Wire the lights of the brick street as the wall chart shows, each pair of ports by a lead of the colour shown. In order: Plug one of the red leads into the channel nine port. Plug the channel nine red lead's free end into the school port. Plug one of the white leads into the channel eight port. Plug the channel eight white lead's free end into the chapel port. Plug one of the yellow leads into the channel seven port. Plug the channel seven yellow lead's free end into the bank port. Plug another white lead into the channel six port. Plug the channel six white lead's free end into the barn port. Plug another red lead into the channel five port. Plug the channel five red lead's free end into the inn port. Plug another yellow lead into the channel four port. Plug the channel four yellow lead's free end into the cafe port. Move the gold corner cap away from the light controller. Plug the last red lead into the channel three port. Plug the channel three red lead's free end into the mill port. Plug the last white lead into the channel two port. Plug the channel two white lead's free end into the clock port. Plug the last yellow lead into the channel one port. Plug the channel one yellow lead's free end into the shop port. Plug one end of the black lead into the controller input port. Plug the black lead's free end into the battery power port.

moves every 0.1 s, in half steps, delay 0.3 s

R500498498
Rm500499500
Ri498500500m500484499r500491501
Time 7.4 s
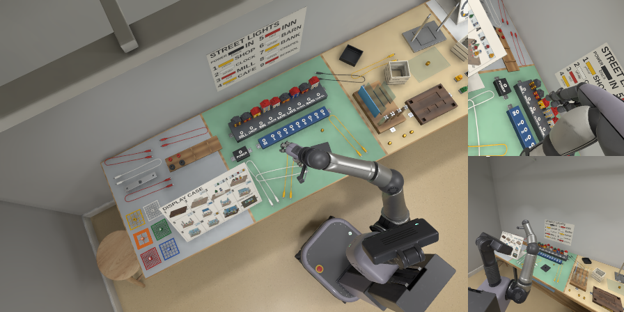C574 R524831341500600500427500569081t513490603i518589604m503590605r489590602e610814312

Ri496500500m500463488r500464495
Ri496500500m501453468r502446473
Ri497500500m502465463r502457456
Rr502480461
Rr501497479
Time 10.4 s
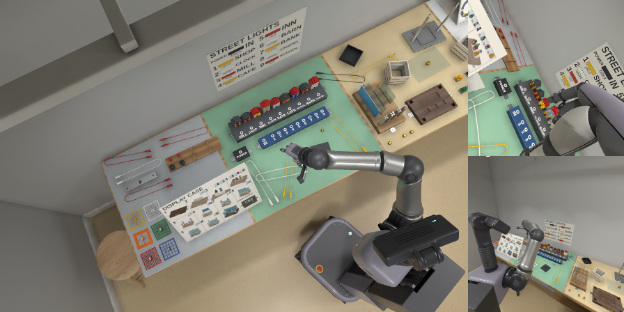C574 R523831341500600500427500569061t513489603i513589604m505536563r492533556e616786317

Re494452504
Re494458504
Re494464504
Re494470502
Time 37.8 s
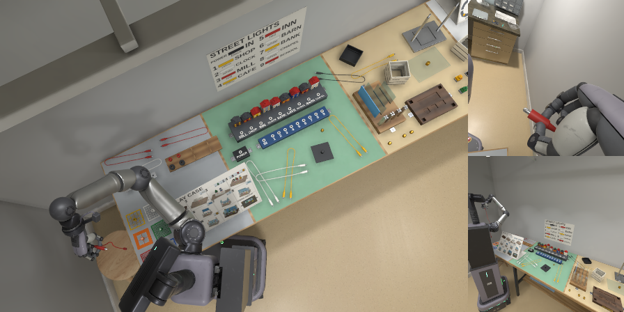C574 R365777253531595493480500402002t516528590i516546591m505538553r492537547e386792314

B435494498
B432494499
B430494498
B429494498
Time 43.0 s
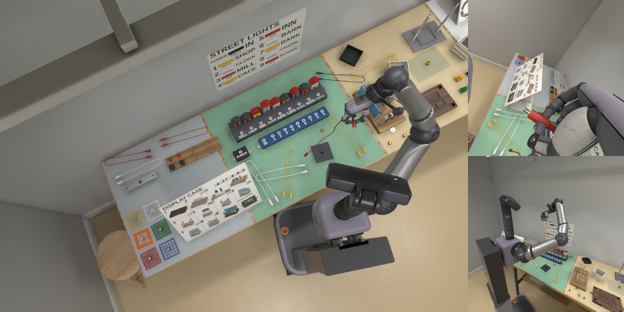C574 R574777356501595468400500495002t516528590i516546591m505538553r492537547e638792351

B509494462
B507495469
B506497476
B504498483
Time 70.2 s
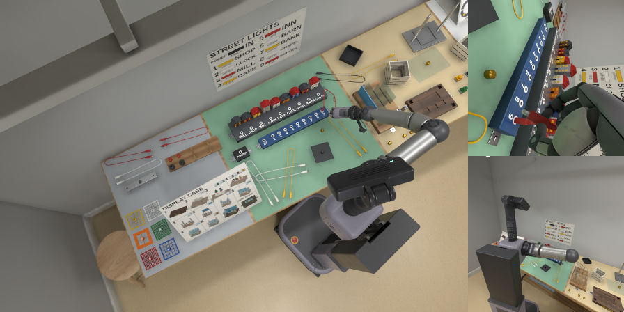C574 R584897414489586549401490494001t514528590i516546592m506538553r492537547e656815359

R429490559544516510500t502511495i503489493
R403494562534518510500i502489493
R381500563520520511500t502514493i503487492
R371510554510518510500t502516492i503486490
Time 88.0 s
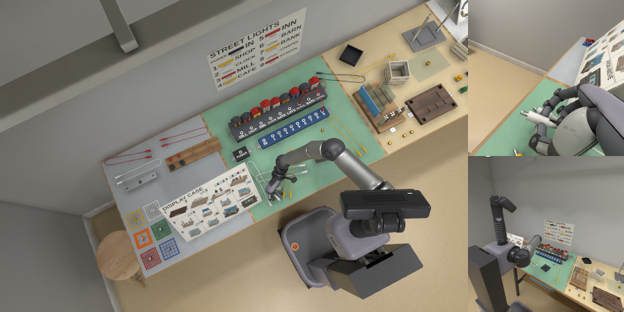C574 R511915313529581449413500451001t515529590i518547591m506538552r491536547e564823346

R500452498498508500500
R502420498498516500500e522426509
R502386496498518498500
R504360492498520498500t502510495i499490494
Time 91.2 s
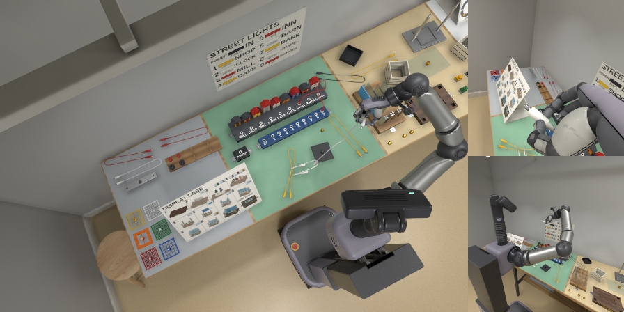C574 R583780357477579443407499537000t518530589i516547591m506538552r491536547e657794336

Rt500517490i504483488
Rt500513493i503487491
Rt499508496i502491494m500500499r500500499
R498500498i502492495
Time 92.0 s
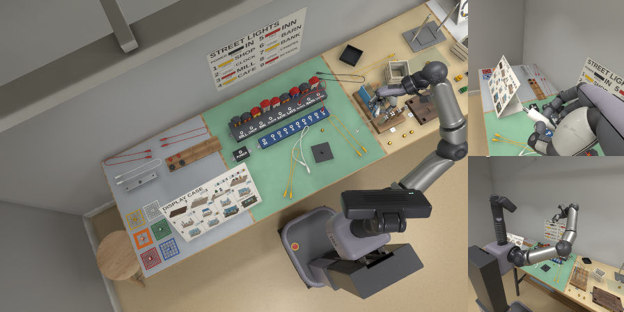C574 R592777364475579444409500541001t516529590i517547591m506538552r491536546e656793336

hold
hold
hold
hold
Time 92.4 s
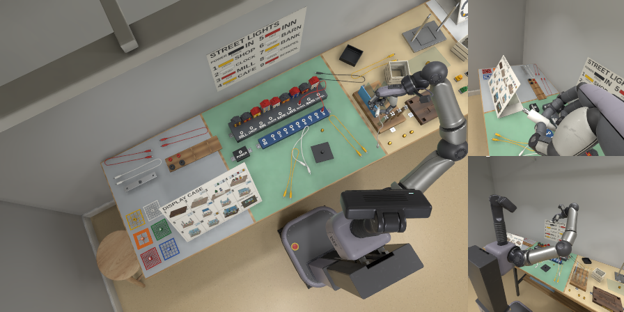C574 R592777364475579444409500541001t515529590i515547591m506538553r491537547e656793336

hold
hold
hold
hold
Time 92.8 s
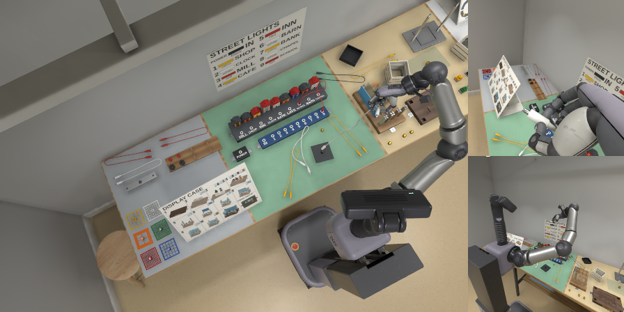C574 R592777364475579444409500541001t515529590i516547591m506538553r491537547e656793336

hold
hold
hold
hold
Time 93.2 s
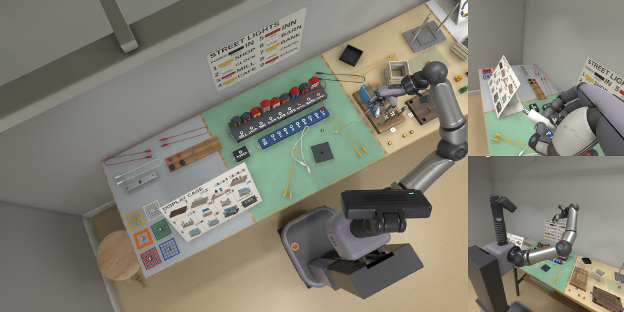C574 R592777364475579444409500541001t515529590i516547591m506538553r491537547e656793336

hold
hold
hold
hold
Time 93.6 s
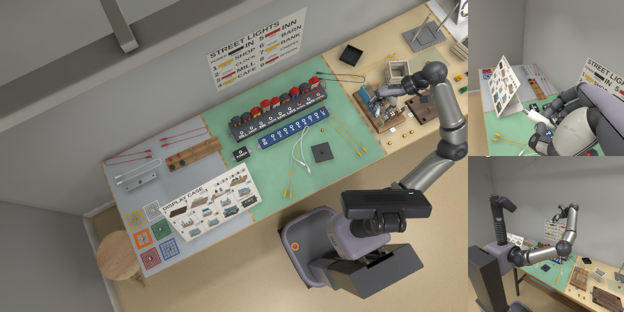C574 R592777364475579444409500541001t515529590i516547591m506538553r491537547e656793336

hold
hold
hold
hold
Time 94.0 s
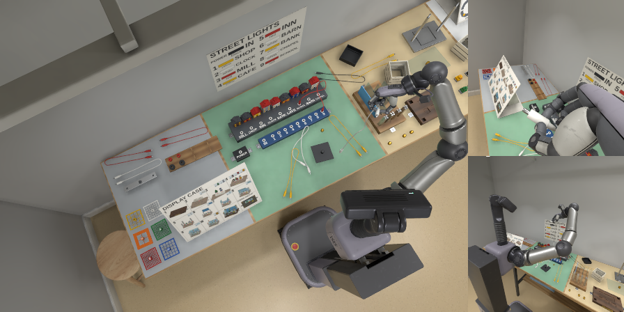C574 R592777364475579444409500541001t515529590i516547591m506538553r491537547e656793336

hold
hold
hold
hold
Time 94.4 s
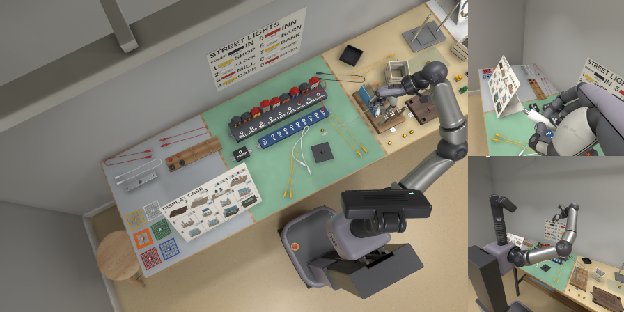C574 R592777364475579444409500541001t515529590i516547591m506538553r491537547e656793336

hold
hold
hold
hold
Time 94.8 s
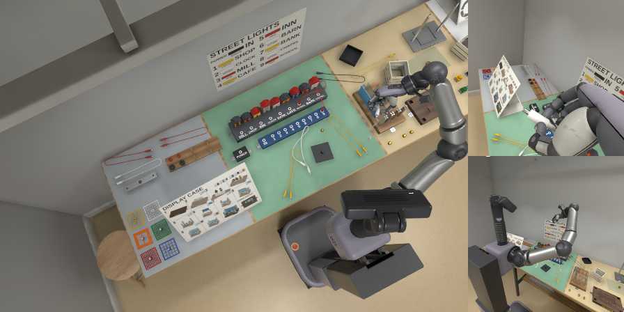C574 R592777364475579444409500541001t515529590i516547591m506538553r491537547e656793336

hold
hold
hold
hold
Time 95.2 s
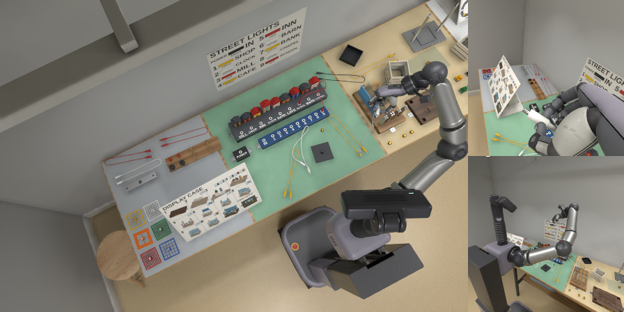C574 R592777364475579444409500541001t515529590i516547591m506538553r491537547e656793336

Rt502509496
hold
hold
hold
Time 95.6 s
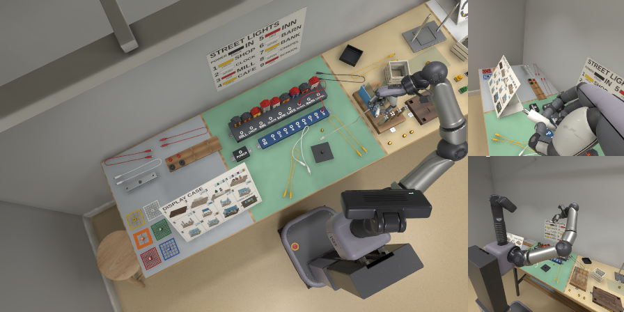C574 R592777364475579444409500541001t515529590i516547591m506538553r491537547e656793336

hold
hold
hold
hold
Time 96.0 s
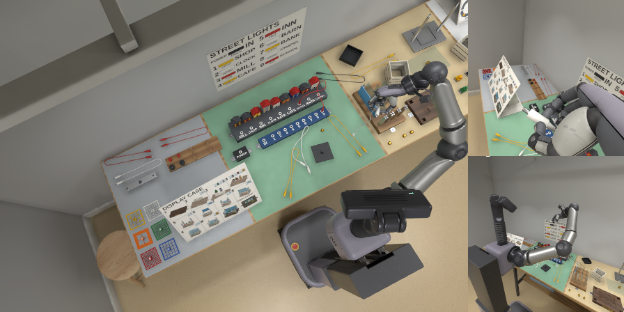C574 R592777364475579444409500541001t516529590i516547591m506538553r491537547e656793336

hold
hold
hold
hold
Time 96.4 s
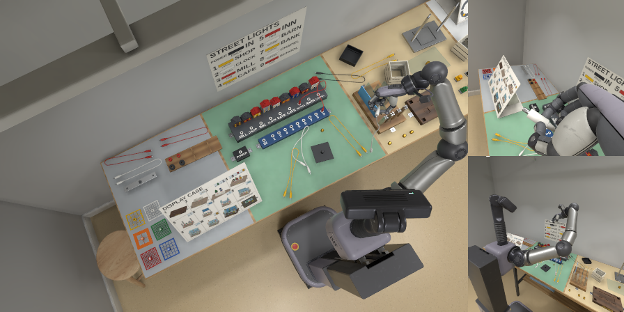C574 R592777364475579444409500541001t516529590i516547591m506538553r491537547e656793336

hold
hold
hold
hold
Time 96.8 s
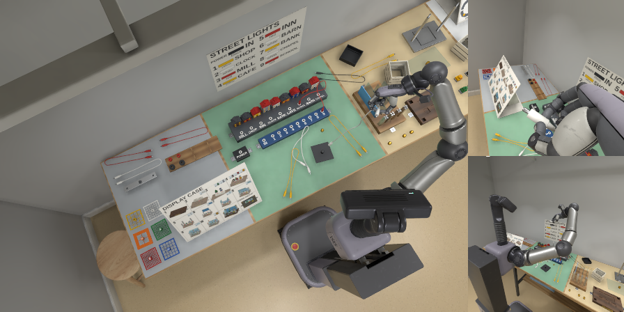C574 R592777364475579444409500541001t516529590i516547591m506538553r491537547e656793336

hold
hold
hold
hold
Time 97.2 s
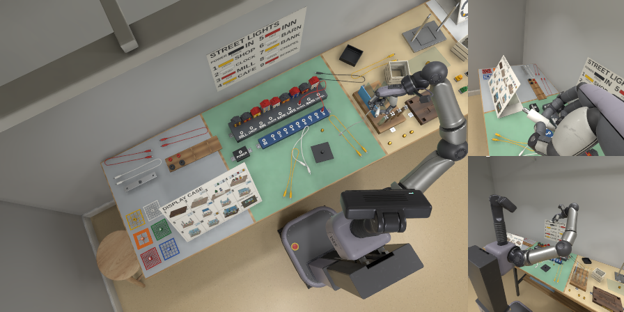C574 R592777364475579444409500541001t516529590i516547591m506538553r491537547e656793336

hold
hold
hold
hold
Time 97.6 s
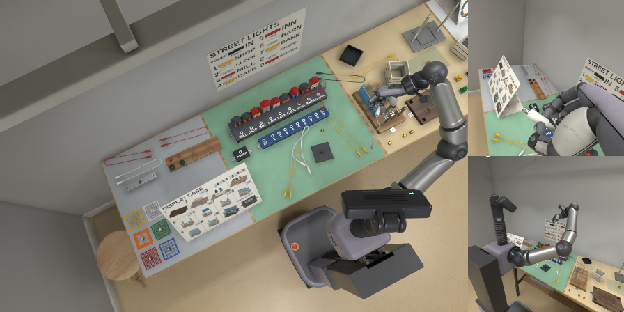C574 R592777364475579444409500541001t516529590i516547591m506538553r491537547e656793336

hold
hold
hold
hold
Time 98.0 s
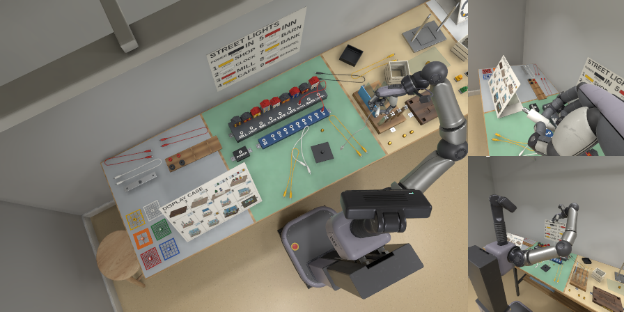C574 R592777364475579444409500541001t516529590i516547591m506538553r491537547e656793336

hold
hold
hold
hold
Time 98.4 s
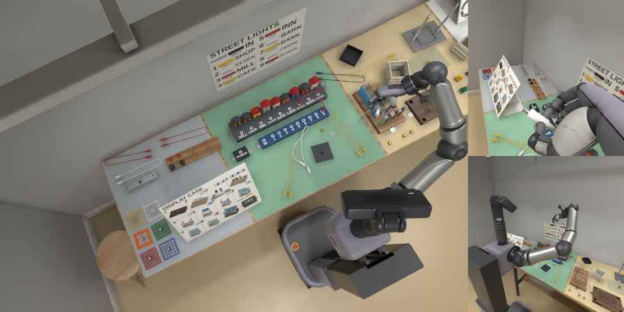C574 R592777364475579444409500541001t516529590i516547591m506538553r491537547e656793336

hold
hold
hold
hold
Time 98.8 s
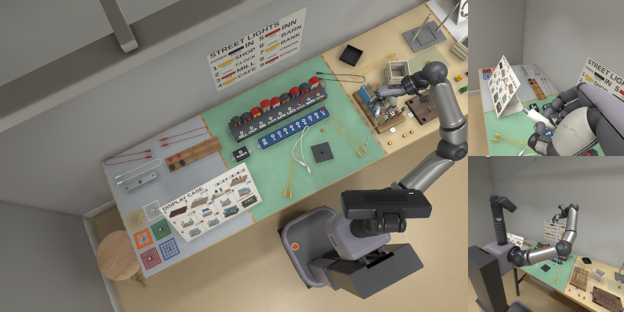C574 R592777364475579444409500541001t516529590i516547591m506538553r491537547e656793336

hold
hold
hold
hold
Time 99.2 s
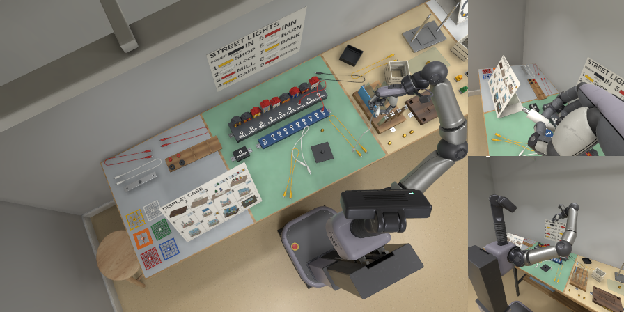C574 R592777364475579444409500541001t516529590i516547591m506538553r491537547e656793336

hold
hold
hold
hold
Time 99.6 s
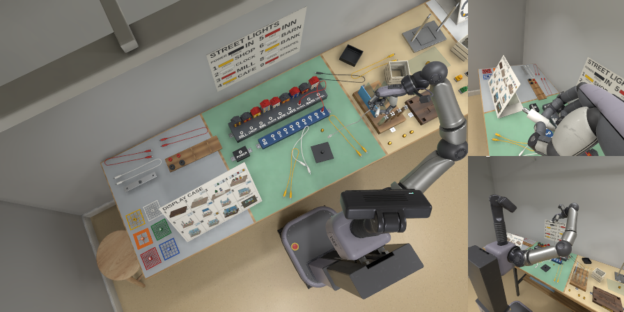C574 R592777364475579444409500541001t516529590i516547591m506538553r491537547e656793336

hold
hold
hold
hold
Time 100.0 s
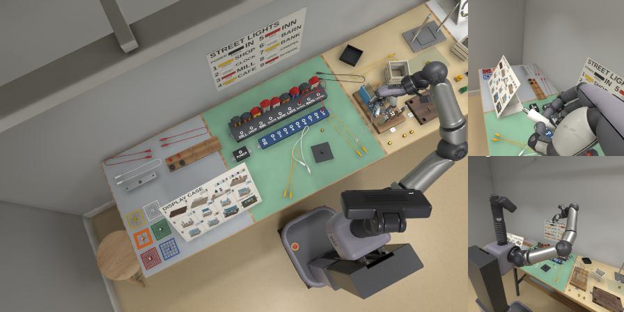C574 R592777364475579444409500541001t516529590i516547591m506538553r491537547e656793336

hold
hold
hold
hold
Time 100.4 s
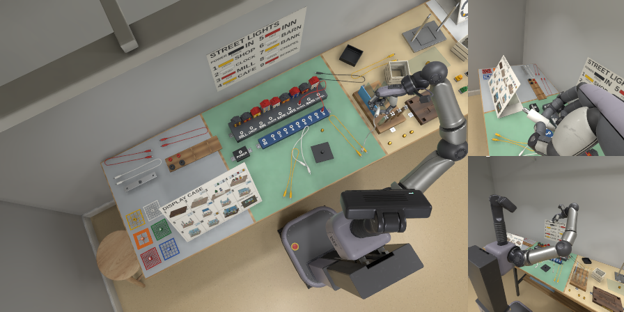C574 R592777364475579444409500541001t516529590i516547591m506538553r491537547e656793336

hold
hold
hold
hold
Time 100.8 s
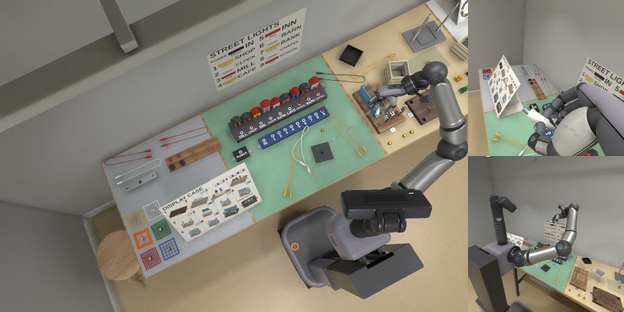C574 R592777364475579444409500541001t516529590i516547591m506538553r491537547e656793336

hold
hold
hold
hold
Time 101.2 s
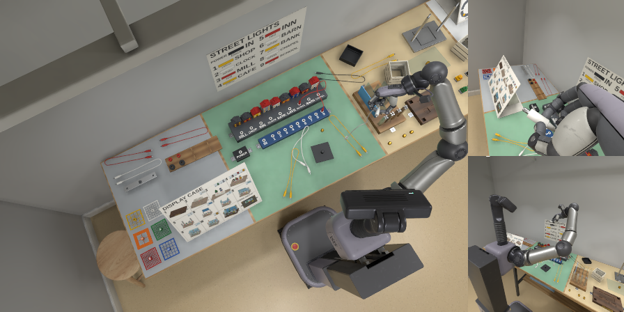C574 R592777364475579444409500541001t516529590i516547591m506538553r491537547e656793336

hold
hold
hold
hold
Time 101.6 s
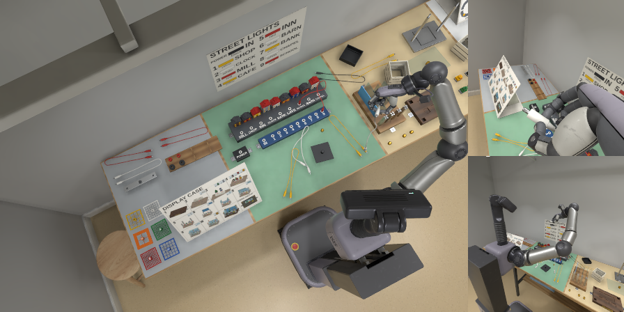C574 R592777364475579444409500541001t516529590i516547591m506538553r491537547e656793336

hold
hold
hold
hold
